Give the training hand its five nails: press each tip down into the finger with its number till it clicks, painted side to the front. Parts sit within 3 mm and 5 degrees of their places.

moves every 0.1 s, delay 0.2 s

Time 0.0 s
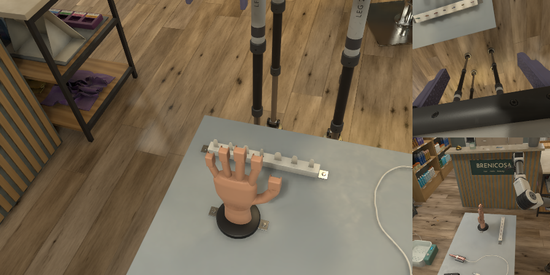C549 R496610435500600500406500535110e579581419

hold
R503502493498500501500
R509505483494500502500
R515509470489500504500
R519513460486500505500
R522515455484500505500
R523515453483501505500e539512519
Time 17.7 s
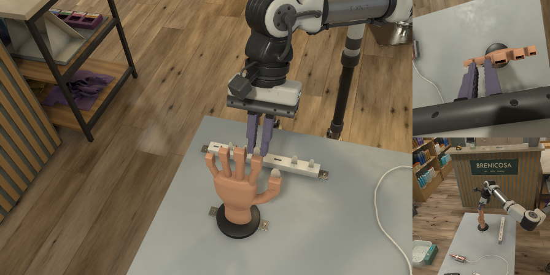C549 R511637356487592462406501534012e596604418

hold
hold
hold
R500499502
R503498510
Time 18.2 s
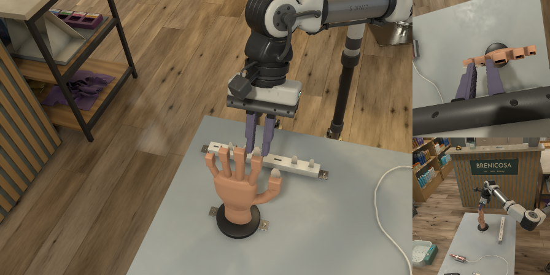C549 R510637357487592463406500534016e596604418

R506497521
R505502533501500500500
R502509541501500500509
R499517543502500500500
R496523543e510510506
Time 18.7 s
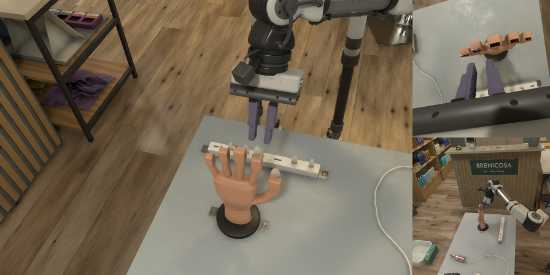C549 R513638367487592463406500534017e602604422

R494528541e507514503
R493531539501500499500
R493534536502500499500
R493537532
R493541528502500500500
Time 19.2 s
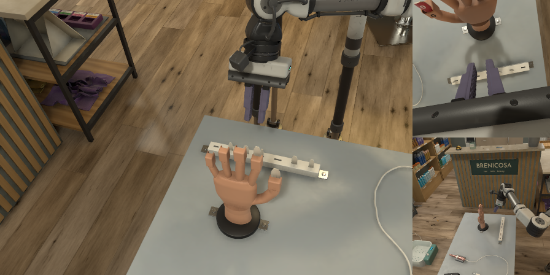C549 R511650387488593464406500534022e606608424

R494543524
R495543517
R495541511501501500500e497522496
R497534505e498520497
R499524501501500500500
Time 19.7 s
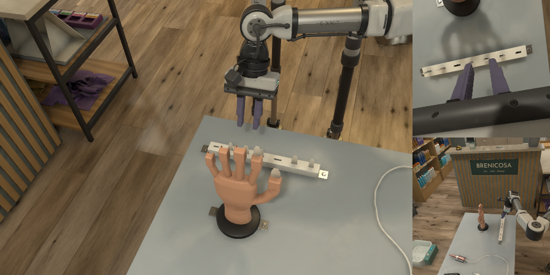C549 R508674402488593466406500534026e605619422

R500512500
hold
hold
hold
R500510498
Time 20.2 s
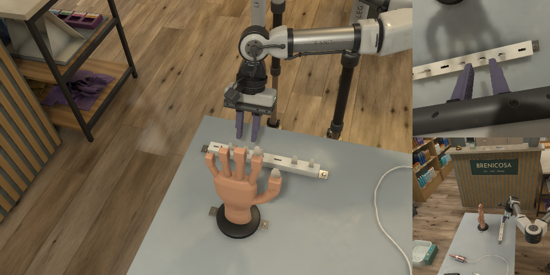C549 R507683403488594467406500534026e604623422

R500519496
R499521496501500500500
R499516497
R500509498
R500503499
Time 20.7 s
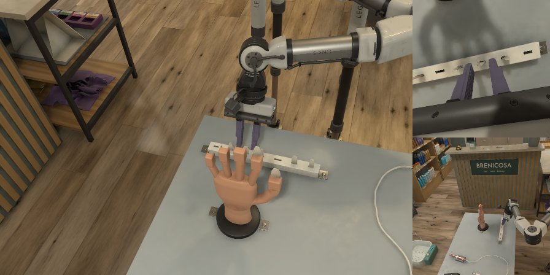C549 R507690401488594468406500534026e603627421

hold
R500500501500500500474
hold
hold
hold
hold
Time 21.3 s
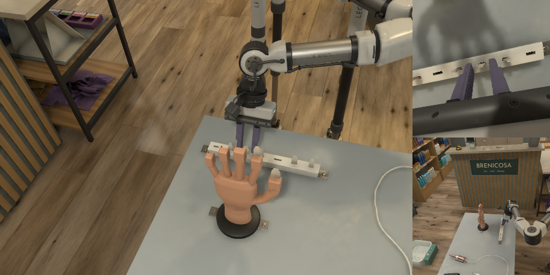C549 R507691401488594468406500534014e603627421

hold
R500498500
R500491500
R500481499e499493500
R500469497e500486500
R501460494
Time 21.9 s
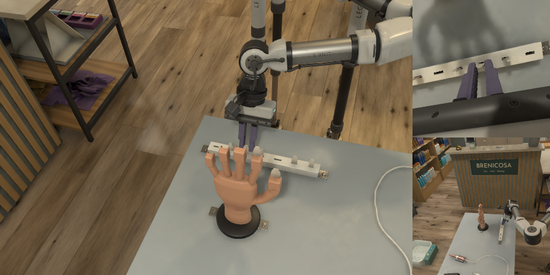C549 R507689401488594468406500534013e604625421

R502455490499500500500
R502453486e502477502
R502453483499500500500e499481501
R502453480
R502455477499500500500
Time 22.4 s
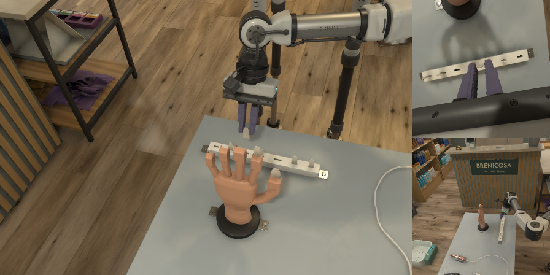C549 R508666396488594467406500534013e604613422

R502456475
R501458472498500501500
R500460470
R499463466
R498467463499500500500
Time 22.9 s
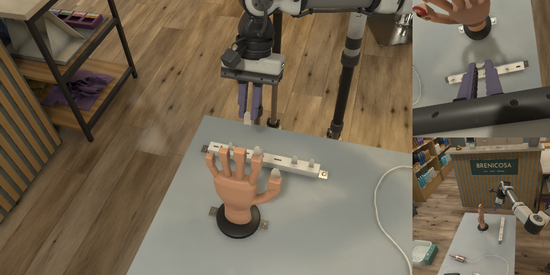C549 R508644385488593466406500534013e602605422

R496475462
R494482463498499500500
R493492469
R494499478499500500500
R497501488
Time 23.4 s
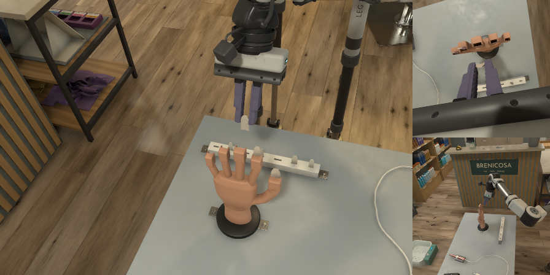C549 R505628364487593465406500533013e592598418

hold
hold
hold
hold
R499502501
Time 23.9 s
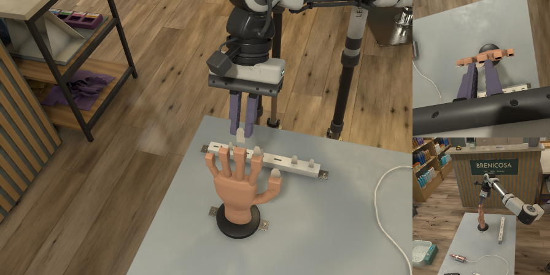C549 R504628359487592464406500534013e590598417

R499504501
R499505501
R499505501
R500505500
R500505499
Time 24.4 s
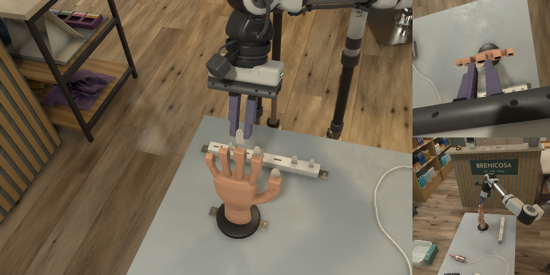C549 R504630360487593464406500534013e590599417

R499505498
R499505497
R499506497
R499506499e499506498
R499508499e500508498
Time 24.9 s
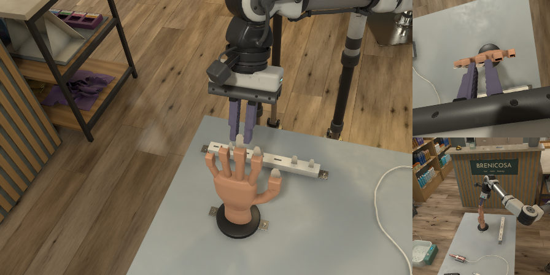C549 R504632359487592464406500534013e590600416

R499509499
R499509500
R499511499
R499512499
R499509500
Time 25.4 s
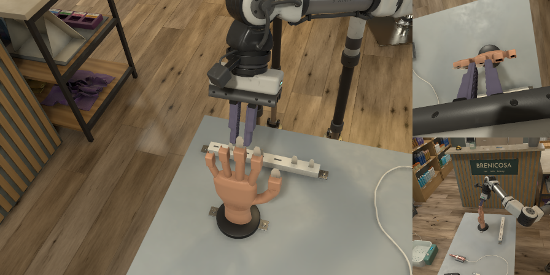C549 R504634359487592463406500534013e591602416

hold
hold
R499505500
R499501501501500500510
R499500501501500500505
hold
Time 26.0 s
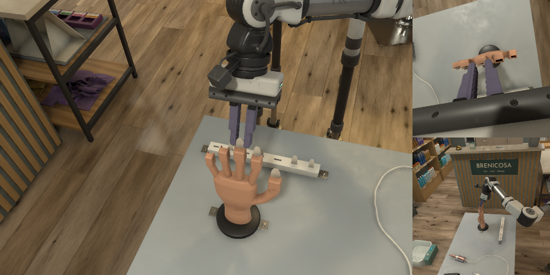C549 R504634359487592463406500534013e591602416

hold
hold
hold
R501500502
R505499511
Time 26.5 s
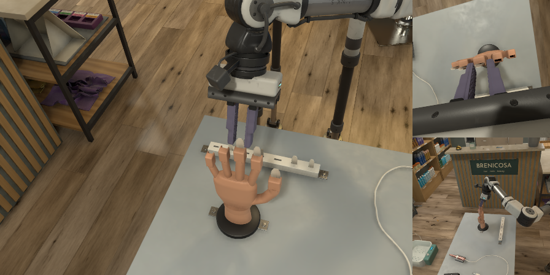C549 R503634359487592464406500534018e591602416

R510498522
R520503529
R528512533501500500504
R534520532
R536525529502500500500
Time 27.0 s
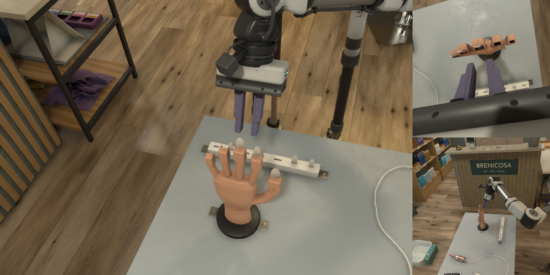C549 R510635369487592463406500534018e601603422

R537530525
R536533523
R534536521501500499500e530526531
R532538519502500499500e527529531
R530541516
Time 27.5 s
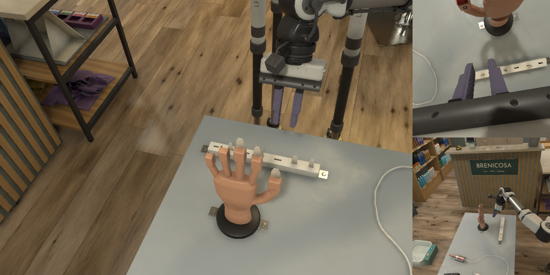C549 R528648382487593465406500534022e617611434

R526544513
R520545509
R515544506501500499500
R509536503
R504527500501500500500
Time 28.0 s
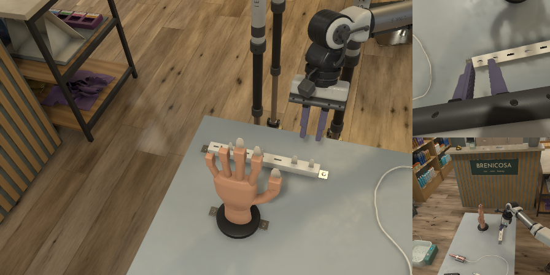C549 R543673389488593467406500534022e630628451

R501514499
hold
hold
R499510498e497509498
R499519497
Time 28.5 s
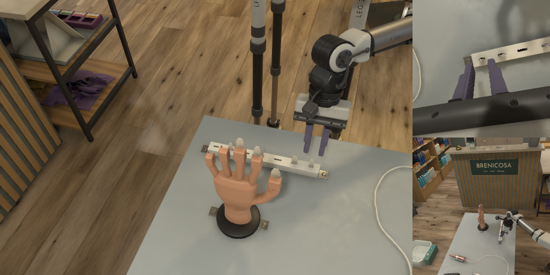C549 R545683389488594468406500534022e630631453

R499521497500500499500
R500516497
R500509498
hold
hold
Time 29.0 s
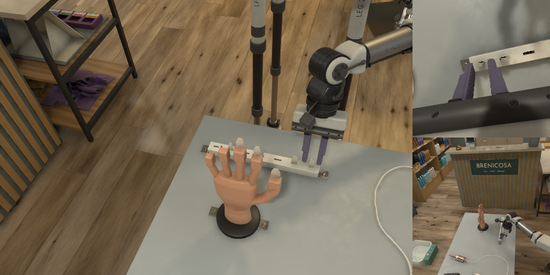C549 R545691388489594468406500534022e629636452

R500500500500500500478
hold
hold
hold
hold
hold
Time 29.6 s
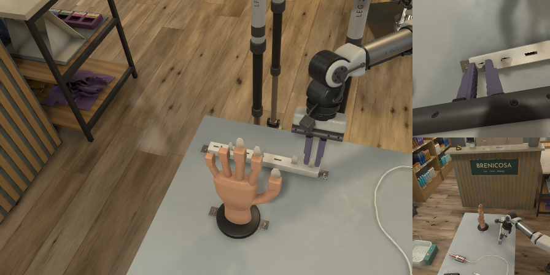C549 R545691388489594468406501534011e629636452

R500498500
R500489500
R499479500
R494467499
R488457497e496482486
